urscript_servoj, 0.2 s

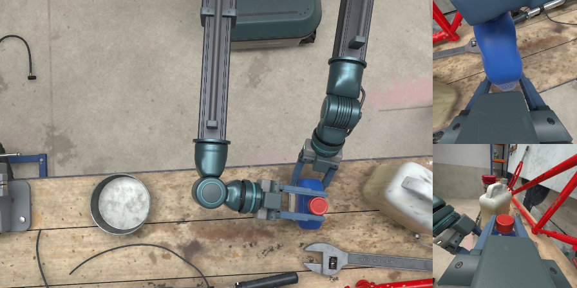R joints 6 216 230 79 -86 -89, 937 -36 221, 18 96 -20, 98 -19 0, 39. L joints -13 143 170 2 -48 -3, 901 -33 92, 65 -18 -74, -27 -96 0, 58. Torso joints 640. Camera 864 -246 1135, -8 0 -100, 6 100 0
servoj([0.1122, 0.216, 0.230, 1.3738, -1.4951, -1.5620]) # right
rq_move(132) # right
servoj([-0.2274, 0.143, 0.170, 0.0362, -0.8309, -0.0576]) # left
rq_move(72) # left
set_torso([0.640])

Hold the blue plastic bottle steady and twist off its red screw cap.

servoj([0.1128, 0.220, 0.234, 1.3875, -1.5294, -1.5652]) # right
rq_move(255) # right
servoj([-0.2263, 0.142, 0.170, 0.0436, -0.8287, -0.0619]) # left
rq_move(103) # left
